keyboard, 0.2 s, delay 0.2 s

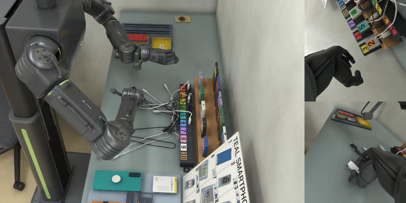R -90 1106 1086, -32 93 19, 51 0 86, 5, tips 15 27 90, 15 52 91, 6 38 54, -8 35 49, -18 34 45. L 102 944 1210, 84 15 52, -53 17 83, 13, tips 14 -22 90, 14 -57 91, 5 -36 62, -8 -34 56, -18 -33 50. Base. Camera 1109, 0 71 71, 100 0 0

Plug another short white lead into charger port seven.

R> d1 r1 w1 i4 l3 z3 thumb 0 -1 1 index 0 3 0
